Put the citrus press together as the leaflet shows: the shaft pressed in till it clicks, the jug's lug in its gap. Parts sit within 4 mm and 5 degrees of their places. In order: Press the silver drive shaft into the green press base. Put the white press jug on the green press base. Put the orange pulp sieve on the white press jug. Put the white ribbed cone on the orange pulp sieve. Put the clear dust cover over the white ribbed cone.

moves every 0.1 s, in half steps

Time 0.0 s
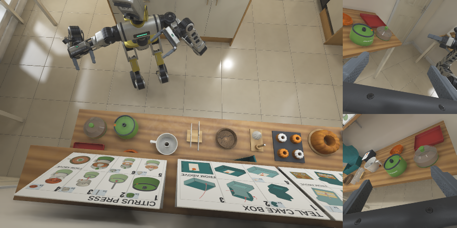C571 R368737409528533410407532482110e319783469 L475723427419531450442474577110e548771466

hold
E510493
E535475
E565454
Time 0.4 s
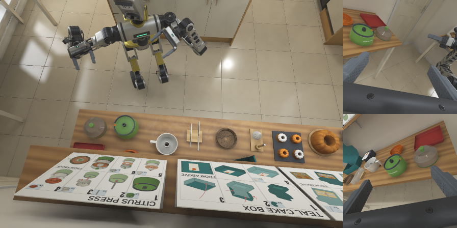C571 R368737409528533410407532482110e319783469 L475723427419531450442474577110e548771466

E585439
E584440
E561456
hold
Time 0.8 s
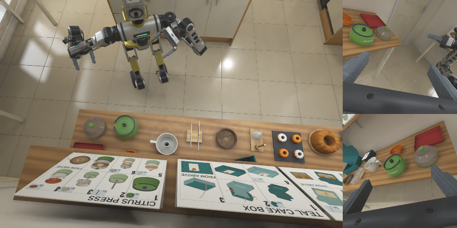C571 R368737409528533410407532482110e319783469 L475723427419531450442474577110e548771466

hold
hold
hold
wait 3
R500496500 L500496500
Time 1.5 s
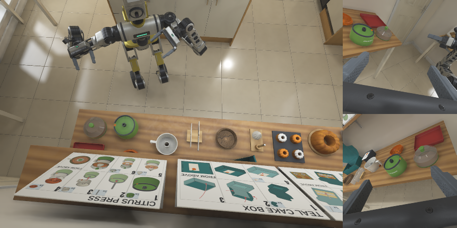C571 R368737409528533410407532482110e319783469 L475723427419531450442474577110e548771466

R500488500e500488500 L500488500e500488500
R500478500e500478500 L500478500e500478500
R500468500e500470500 L500468500e500468500
R500460500e500460500 L500460500e500460500
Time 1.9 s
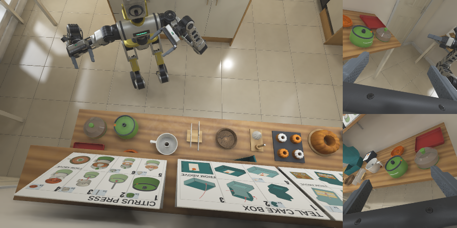C571 R368733409528533410407532482110e319778469 L475718427419531450442474577110e548767466

R500452500e499450498 L500452500e500452498
R500454500e499452498 L500454500e499454498
R500456500e499456498 L500456500e499456498
R500460500e500462500 L500460500e500460500
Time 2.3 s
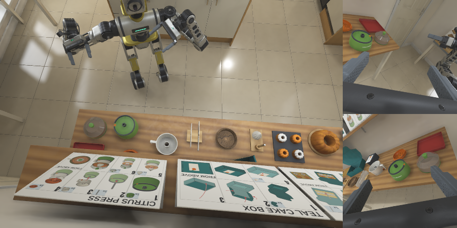C571 R368722409528533410407532482110e318767468 L475708427419531450442474577110e547756465

R500462500e501462502 L500462500e500462502
R500458500e500458500 L500458500e500458500
R500458500e500458500 L500458500e500458500
R500458500e500458500 L500458500e500458500
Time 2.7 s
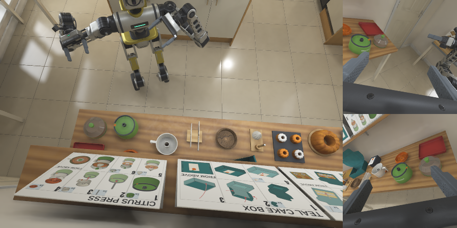C571 R368713409528533410407532482110e318758468 L475699427419531450442474577110e547747465

R500458500e500458500 L500458500e500458500
R500460500e500462500 L500460500e500460500
R500460500e500460500 L500460500e500460500
R500460500e500460500 L500460500e500460500
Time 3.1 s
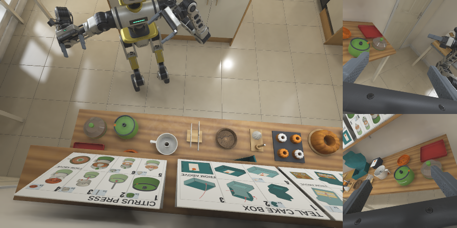C571 R368704409528533410407532482110e318749468 L475689427419531450442474577110e547738465

R500460500e500460500 L500460500e500460500
R500460500e500460500 L500460500e500460500
R500462500e500462500 L500462500e500462500
R500464500e500464500 L500464500e500464500
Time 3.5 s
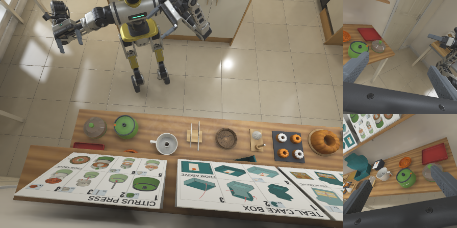C571 R368696409528533410407532482110e318740468 L475682427419531450442474577110e547729465

R500464500e500464500 L500464500e500464500
R500464500e500464500 L500464500e500462500
R500466500e500466500 L500466500e500466500
R500468500e502468500 L500468500e500468500
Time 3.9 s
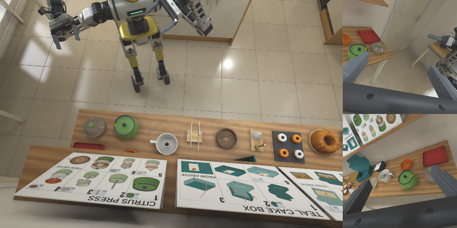C571 R368687409528533410407532482110e318733468 L475673427419531450442474577110e547721465

R500472500e503474505 L500472500e501472504
R500482500e505484505 L500482500e503480505
hold
hold
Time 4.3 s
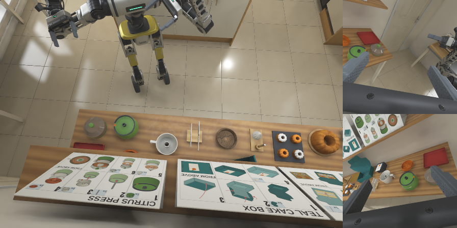C571 R368684409528533410407532482110e319729469 L475669427419531450442474577110e548717466

L500498500
hold
hold
R500498500 B501500501
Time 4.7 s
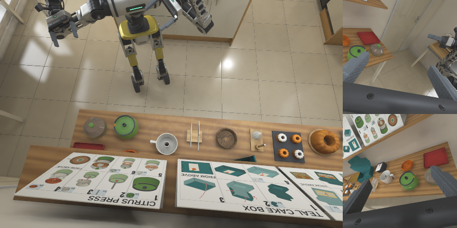C571 R368684409528533410407532482110e319729469 L475669427419531450442474577110e548717466

B507500511
B519500528
R503500495 B530501544
B535502551
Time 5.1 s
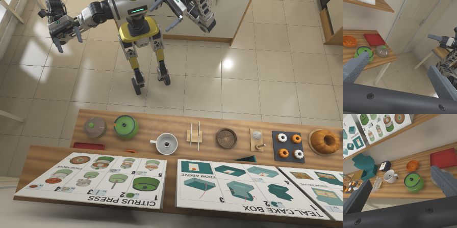C571 R378683397535533412409532475110e325729453 L484669423423531444436474572110e553717467

B533502547
B524501535
B511500516
R496500505 B507500503
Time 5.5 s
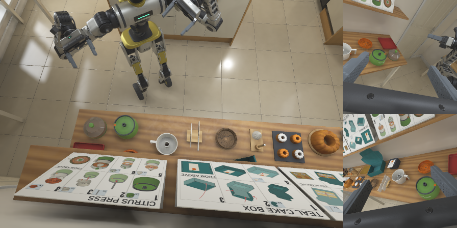C571 R395683380544533417412532466110e336728431 L497669418430531436429473565110e561717470

B515500499
B529500499
B542500500
B552500501
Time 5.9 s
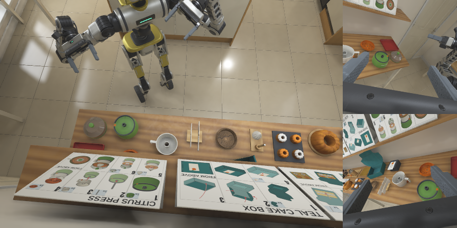C571 R399683371544533416412532466110e341729421 L502669408430531436429474565110e566717459

B558500501
B562500501
B562500501
B560500501
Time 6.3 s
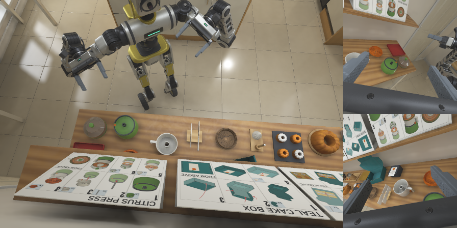C571 R412683347544533417412532466110e353729397 L514669384430531436429474565110e578717436

R499498502 B554500501
B546500501
B535500501
B523500500
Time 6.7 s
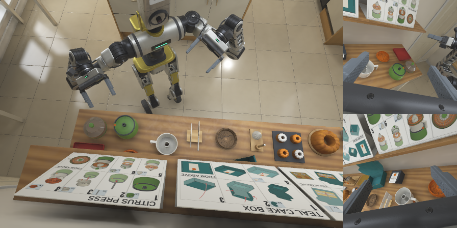C571 R422683328545533417412532465110e363729378 L524669365430531436429473565110e588717418

B510500500
B503500495
B502500486
B505500474
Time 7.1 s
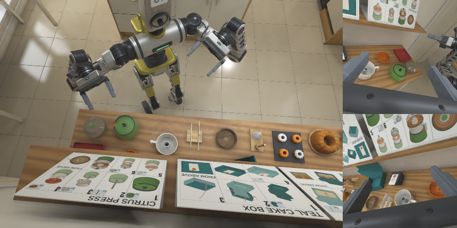C571 R422683326544533416411532466110e363729377 L524669363429531437429474566110e589717413

R499502497 L500502496 B508500462
B511500451
R497500501 L498500499 B513499442
B515499435
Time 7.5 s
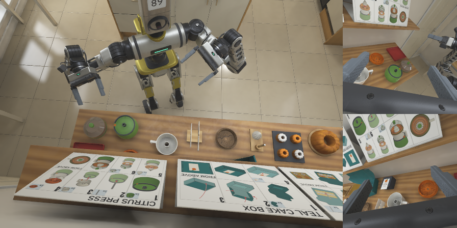C571 R409683330533533411408532478110e357729390 L516669353422531446438474574110e585717392

B515499430
L498500500 B516499426
B516499424
R498500500 B516499425
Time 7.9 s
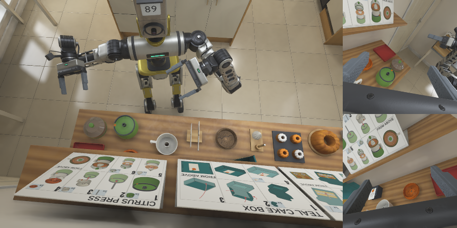C571 R389683340513533406405532498110e350729410 L498669340412531464456474586110e574717362

B516499427
B515499430
B513499436
B512499444
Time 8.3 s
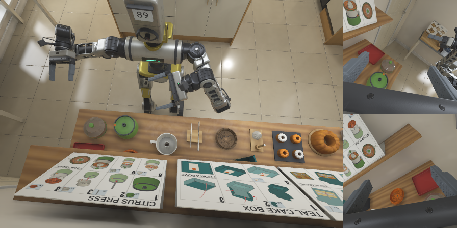C571 R371683355492533406407532519110e349729431 L477669330406531485476474593110e557717336

B510500454
R502500498 L502500500 B508500464
B505500475
B502500486
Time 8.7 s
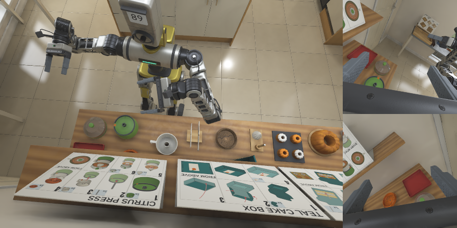C571 R362683365479533408411532531110e350729442 L464669326405531497489474596110e545717323

R502500499 L502500499
hold
L502500499
hold
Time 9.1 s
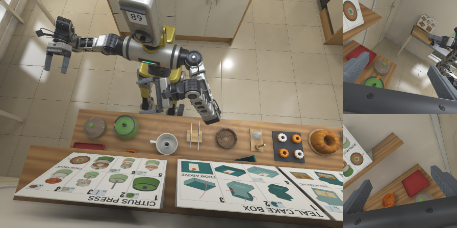C571 R361683366478533408411532533110e350729443 L463669326405531498490474596110e545717323

hold
R500500500
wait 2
E505508
E517531
E536563
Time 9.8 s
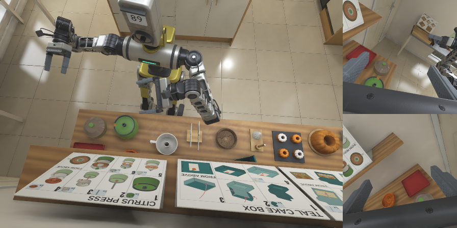C571 R361683366478533408411532533110e350729443 L463669326405531499490474596110e545717323

E554595
E566617
E570624
E564613
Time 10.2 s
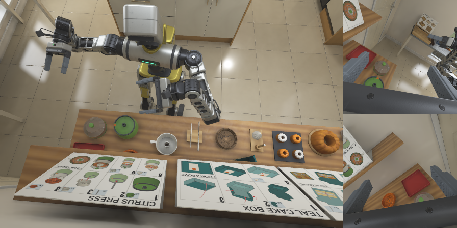C571 R361683366478533408411532533110e350729443 L463669326405531499490474596110e545717323

E549587
E529552
hold
hold
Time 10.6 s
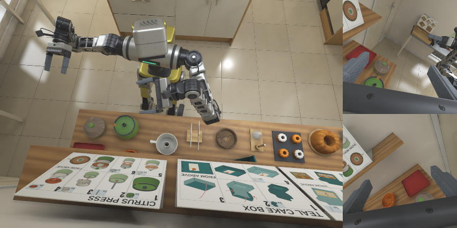C571 R361683366478533408411532533110e350729443 L463669326405531499490474596110e545717323

hold
hold
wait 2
L510508498502498498460
L523518493502494498460
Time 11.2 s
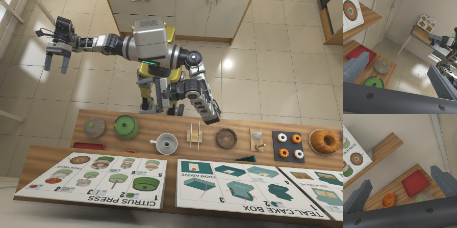C571 R361683366478533408411532533110e350729443 L463669326405532498489473596108e546717323

L545534487505490497460
L564550479509486493463
L577560475511482492500
L583564474512480490500
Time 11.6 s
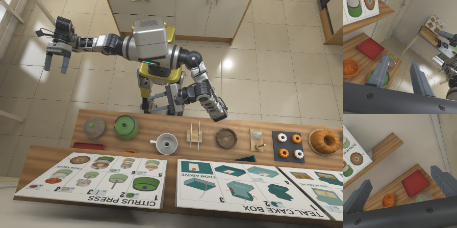C571 R361683366478533408411532533110e350729443 L476679322407536490478468592040e558725330

L585564474514478490500e566540557
L585564474514476490500
L585566474514476488500
L587564475512476488500
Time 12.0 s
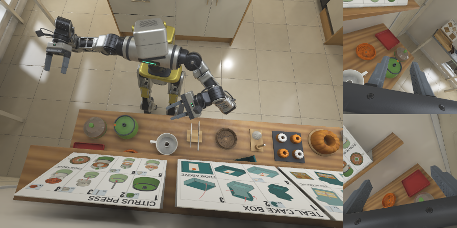C571 R361683366478533408411532533110e350729443 L495694316413544478460462583040e573733344

L589564475512474488500e537532564
L589562473514472488500e525534559
L591562473514470488500e518532553
L593562476514470488500e517528551
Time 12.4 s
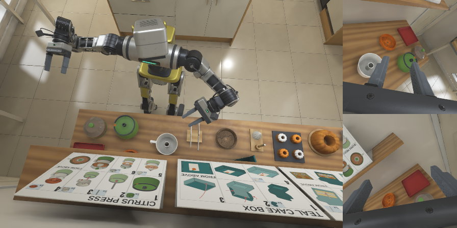C571 R361683366478533408411532533110e350729443 L515707311423554466440459569040e579741357

L593562476514470488500e524516558
L595560476514468486500e524508558
L596558478514468486500e524502558
L596558478514468486500e520502552
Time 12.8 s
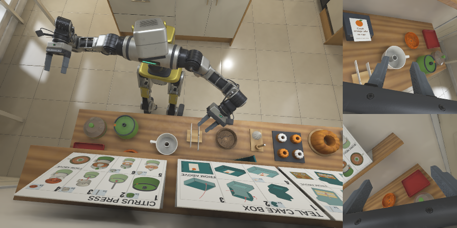C571 R361683366478533408411532533110e350729443 L536720306438565456423459549040e584744370

L598556479512468486500e521496550
L600554481512468486500e516496543
L599554485512468486500
L599556485514468486500
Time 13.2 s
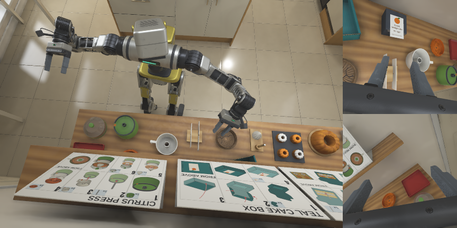C571 R361683366478533408411532533110e350729443 L557732302456574450410464525040e587744379

L599554485514468486500
L601552487512468486500
L601552489510470485500
L601552489510470485500
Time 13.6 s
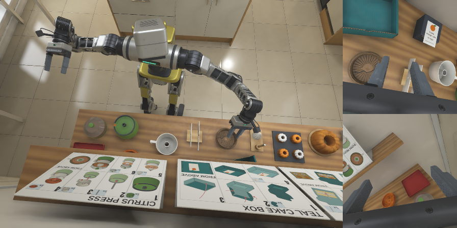C571 R361683366478533408411532533110e350729443 L577742299474582449404471503040e588743383

L601552489512470486500
L600550491510472485500
L600550493510474485500
L600552493510474485500
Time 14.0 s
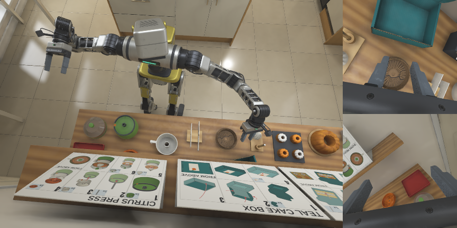C571 R361683366478533408411532533110e350729443 L602755297495588454404483478040e590741384

L600552493510474485500
L598550495508476485500
L592546494508480487500
L582542494508482489500
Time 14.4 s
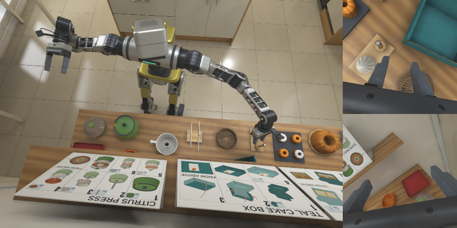C571 R361683366478533408411532533110e350729443 L623766296512591461408495461040e592736382

L559530497505488493500
L535520497501494494500
L517508496501496496500
hold
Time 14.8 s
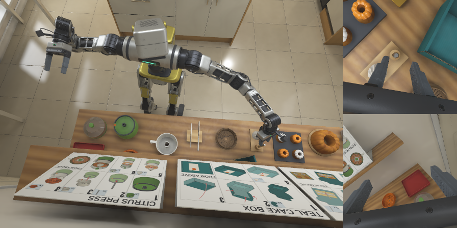C571 R361683366478533408411532533110e350729443 L632770295518592465411500455040e592734379

L500500500
hold
L500502498
L505506493498502500500
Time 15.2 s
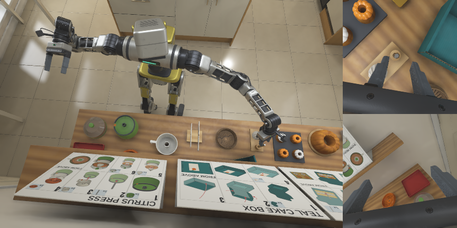C571 R361683366478533408411532533110e350729443 L633770295519592465411500455040e592733379

L512510488498504500500
L517522484500506502500
L517532482500506502500
L512542488
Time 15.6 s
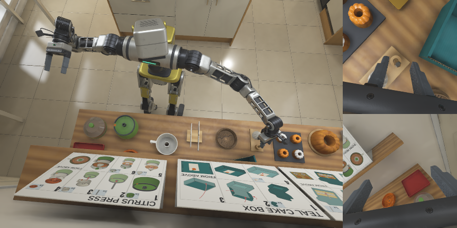C571 R361683366478533408411532533110e350729443 L636775292516592463409499458040e592732375

L505548493
L503546496
L503536496
L501528496e489516492
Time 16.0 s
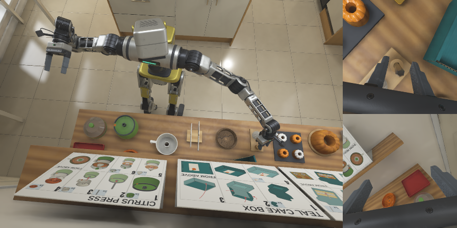C571 R361683366478533408411532533110e350729443 L637785291516592463409499458040e590734373

L500520498
L500510500
L500502500
hold
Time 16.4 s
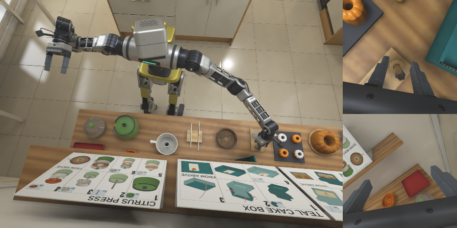C571 R361683366478533408411532533110e350729443 L637787290516591463409499458040e589736372

hold
L500500500500500500460
hold
hold
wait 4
